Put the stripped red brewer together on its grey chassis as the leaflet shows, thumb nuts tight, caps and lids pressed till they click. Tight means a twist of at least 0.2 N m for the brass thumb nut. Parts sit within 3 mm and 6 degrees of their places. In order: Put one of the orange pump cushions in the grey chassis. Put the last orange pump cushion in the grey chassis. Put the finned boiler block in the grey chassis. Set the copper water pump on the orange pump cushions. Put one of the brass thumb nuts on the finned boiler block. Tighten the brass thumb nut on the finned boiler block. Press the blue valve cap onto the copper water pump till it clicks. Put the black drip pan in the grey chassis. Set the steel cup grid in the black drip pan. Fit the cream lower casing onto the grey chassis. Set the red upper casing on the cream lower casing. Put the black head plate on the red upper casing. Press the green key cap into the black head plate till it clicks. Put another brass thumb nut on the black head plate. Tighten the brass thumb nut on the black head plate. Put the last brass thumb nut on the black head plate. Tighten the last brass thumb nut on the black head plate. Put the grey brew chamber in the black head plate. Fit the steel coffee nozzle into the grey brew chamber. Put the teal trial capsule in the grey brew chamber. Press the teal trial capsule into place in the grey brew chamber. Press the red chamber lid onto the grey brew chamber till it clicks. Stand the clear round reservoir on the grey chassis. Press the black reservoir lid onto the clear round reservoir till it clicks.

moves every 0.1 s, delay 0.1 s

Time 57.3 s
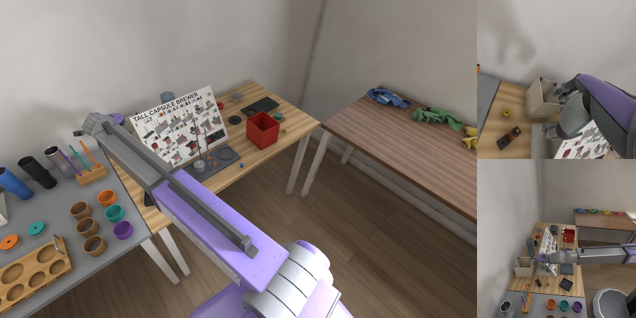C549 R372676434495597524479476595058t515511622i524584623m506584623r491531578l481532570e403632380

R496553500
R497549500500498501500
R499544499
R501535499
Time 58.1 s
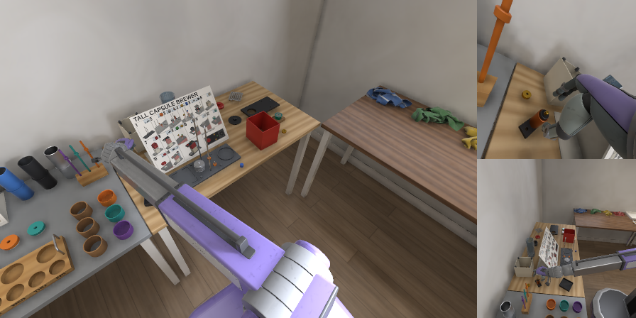C549 R370705434494597524477476594058t515511622i524584623m506584623r491531578l481532570e402658381

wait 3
R502498500
hold
hold
R502498499
hold
R501500500t500502500i500502500m500498500
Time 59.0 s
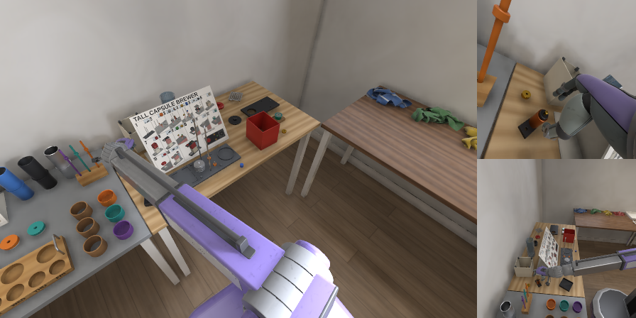C549 R371705434494597523477476594058t515511622i524584623m506584623r491531578l481532570e403658381

R500509500500497500500t500505500i500499500m500495500
R500519500501494499500t500508500i500494500m500491500
R501521500t500510500i500492500m500490500
R501519499500498500500t500508500i500493500m500489500
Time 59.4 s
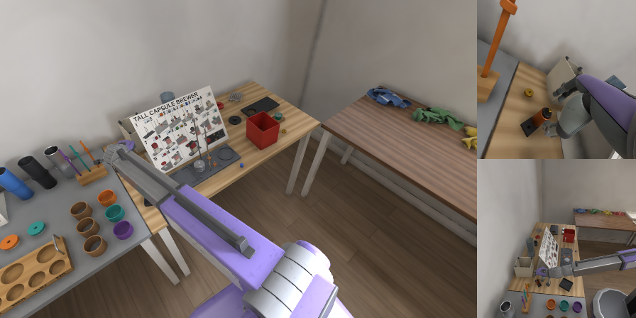C549 R370709434493597524473475593051t515515622i524583623m506579623r491531578l481532570e403661382

R501515499i500494500m500489500
R501512500t500503500i500494500m500489500
R501507500t500504500i500492500m500495500
R501503499t500507500i500490500m500501500
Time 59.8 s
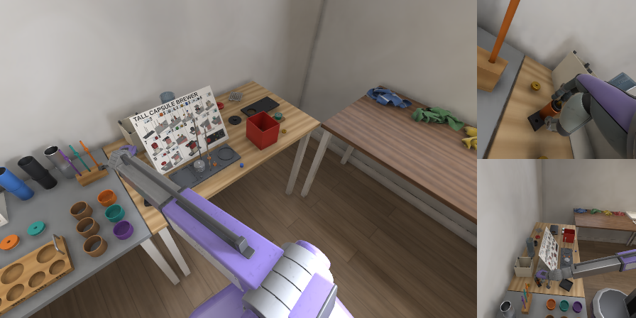C549 R370717434493597524471475593030t515523622i524573623m506565623r491531578l481532570e403669382

Ri500490499m500503499
Rt500504498i499495499m500494498
Rt502513495i498491498m500489497r500499496l501500497
Rt502518493i498490497m500488496l502499496
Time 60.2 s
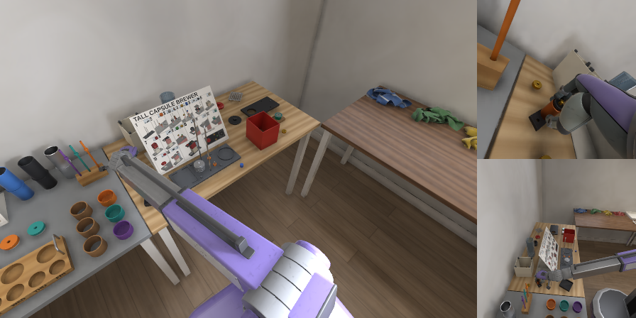C549 R370718434493597523471476593024t515526622i524566623m506565623r491531578l481532570e403669382

R502499500t503522492i498490497m499489496r500499496
Rm499489496r500499496l502500496
Ri499490498r500499496l502500496
Rt503522492m500488495r500499496l501500496
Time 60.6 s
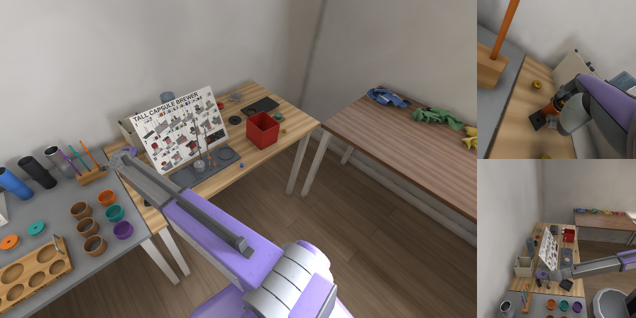C549 R370718434493597523471476593022t515527621i523565623m506563623r491530573l483531564e403669382

Ri498489497r500499496l501499496
Rr500499496l500499496
Rr500499496l500500497
Rr500499496
